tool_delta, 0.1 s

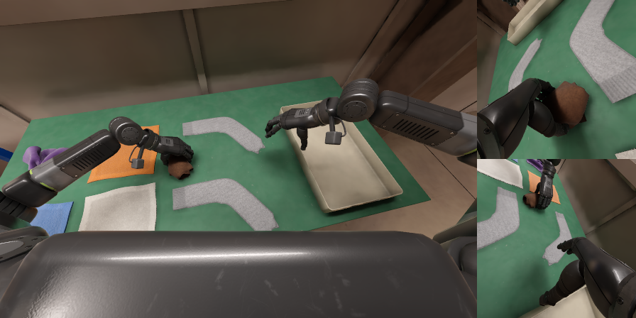R 155 435 310, -1 100 0, -90 -1 44, 96, tips 15 -15 121, 21 107 124, 4 109 124, -13 109 120, -28 107 100. L -240 565 298, -12 99 -4, -95 -12 -30, 61, tips 15 -7 124, 21 -83 125, 4 -83 125, -12 -84 122, -28 -85 109. Base. Head 0 60. Camera 1406, 0 88 48, 100 0 0

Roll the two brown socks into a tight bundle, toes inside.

R500500500t501499500i500502499m500500500r500500500l500500500 L502500500498500500492t500496500i500503500m500504500r500503500l500503500 B500500500
